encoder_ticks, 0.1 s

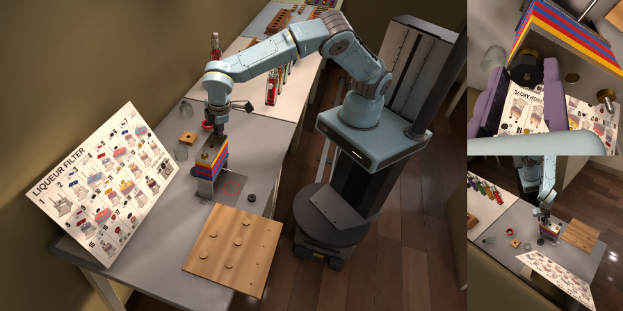R joints -12 47 -30 73 1 78 -36, 673 -47 1058, 0 -1 -100, 10 100 -1, 35. Torso joints 586. Base. Camera 1024 636 1689, -37 -62 -69, -87 50 1
1917,2583,1708,2877,2057,2937,1637,35,586,0,0,2048

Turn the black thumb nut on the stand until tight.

1953,2553,1787,2909,2006,2897,1359,35,586,0,0,2048
